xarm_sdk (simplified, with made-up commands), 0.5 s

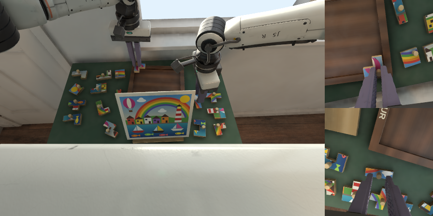R 439 -142 48, 1 -12 -99, 99 12 0, 27. L 588 106 71, 0 1 -100, 2 100 1, 10. Base. Head 0 62. Camera 134 0 523, 47 0 -88, 0 -100 0
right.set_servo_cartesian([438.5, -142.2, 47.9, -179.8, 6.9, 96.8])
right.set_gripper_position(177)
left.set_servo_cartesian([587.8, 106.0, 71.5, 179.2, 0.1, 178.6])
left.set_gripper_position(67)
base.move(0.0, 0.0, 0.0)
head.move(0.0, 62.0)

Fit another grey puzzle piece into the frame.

right.set_servo_cartesian([438.6, -142.2, 47.9, -179.8, 6.9, 96.8])
left.set_servo_cartesian([590.2, 107.9, 52.7, 179.1, 0.1, 178.6])
left.set_gripper_position(0)
base.move(0.2, 0.0, 0.0)
head.move(-0.1, 61.9)
